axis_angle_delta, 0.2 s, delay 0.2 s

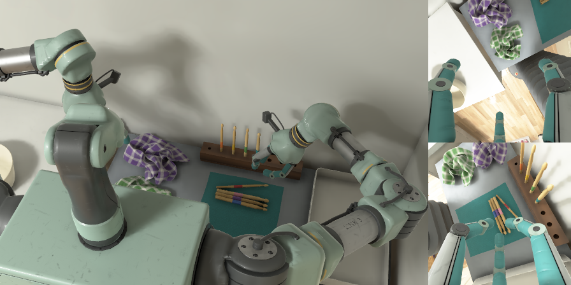R 530 -172 148, 0 52 -86, 52 -73 -44, 24, tips 0 -20 146, 17 10 146, -18 10 146. L 397 218 317, 0 0 -100, 0 -100 0, 142, tips 0 82 147, 71 -41 147, -71 -41 147. Camera -302 -239 1205, 63 15 -76, 24 -97 0

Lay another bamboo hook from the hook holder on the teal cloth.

right position: 2.0 0.6 1.8; rotation: -0.54 -0.52 0.66 17.7; gripper: 2.3; thumb: 0.0 0.0 0.0; index: -0.1 0.0 0.0; middle: 0.1 0.0 0.0
left position: 0.0 0.0 0.0
